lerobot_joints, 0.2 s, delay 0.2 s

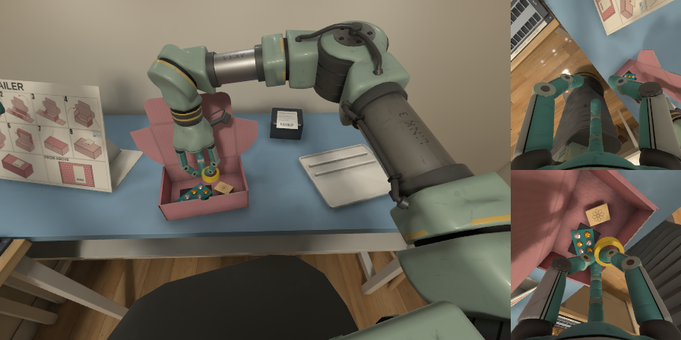R joints 106 9 -102 86 -104 99 46, 501 12 125, -1 -1 -100, -100 4 1, 2, tips 0 -7 146, 10 6 147, -7 4 146. L joints 148 46 -123 98 -95 111 -14, 460 298 344, 17 0 -99, 92 -34 16, 44, tips 0 30 147, 25 -15 147, -26 -15 147. Torso joints 255. Base. Head -15 46. Camera 104 -19 512, 67 -18 -72, -26 -97 0
{"right_j1.pos": 105.9, "right_j2.pos": 9.2, "right_j3.pos": -102.2, "right_j4.pos": 85.9, "right_j5.pos": -103.7, "right_j6.pos": 98.7, "right_j7.pos": 46.0, "right_grip.pos": 2, "right_thumb_x.pos": 0.0, "right_thumb_y.pos": -7.5, "right_thumb_z.pos": 146.4, "right_index_x.pos": 9.8, "right_index_y.pos": 5.6, "right_index_z.pos": 147.1, "right_middle_x.pos": -7.3, "right_middle_y.pos": 4.5, "right_middle_z.pos": 146.0, "left_j1.pos": 147.9, "left_j2.pos": 46.5, "left_j3.pos": -122.9, "left_j4.pos": 97.8, "left_j5.pos": -94.8, "left_j6.pos": 110.8, "left_j7.pos": -14.0, "left_grip.pos": 31, "left_thumb_x.pos": 0.0, "left_thumb_y.pos": 29.9, "left_thumb_z.pos": 146.7, "left_index_x.pos": 25.5, "left_index_y.pos": -15.0, "left_index_z.pos": 146.8, "left_middle_x.pos": -26.0, "left_middle_y.pos": -15.2, "left_middle_z.pos": 146.5, "t1.pos": 255.3, "forward.pos": 0.0, "left.pos": 0.0, "turn_left.pos": 0.0, "pan.pos": -15.2, "tilt.pos": 45.7}

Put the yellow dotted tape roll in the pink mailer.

{"right_j1.pos": 104.1, "right_j2.pos": 1.5, "right_j3.pos": -102.4, "right_j4.pos": 76.8, "right_j5.pos": -103.6, "right_j6.pos": 98.4, "right_j7.pos": 44.8, "right_grip.pos": 0, "right_thumb_x.pos": 1.0, "right_thumb_y.pos": 0.5, "right_thumb_z.pos": 142.4, "right_index_x.pos": -3.1, "right_index_y.pos": -5.4, "right_index_z.pos": 138.1, "right_middle_x.pos": -0.6, "right_middle_y.pos": 4.4, "right_middle_z.pos": 143.1, "left_j1.pos": 147.9, "left_j2.pos": 46.4, "left_j3.pos": -122.8, "left_j4.pos": 97.8, "left_j5.pos": -94.8, "left_j6.pos": 110.8, "left_j7.pos": -13.9, "left_grip.pos": 31, "left_thumb_x.pos": 0.0, "left_thumb_y.pos": 29.8, "left_thumb_z.pos": 146.7, "left_index_x.pos": 26.2, "left_index_y.pos": -15.2, "left_index_z.pos": 146.8, "left_middle_x.pos": -26.6, "left_middle_y.pos": -15.1, "left_middle_z.pos": 146.8, "t1.pos": 255.3, "forward.pos": 0.0, "left.pos": 0.0, "turn_left.pos": 0.0, "pan.pos": -15.2, "tilt.pos": 45.7}
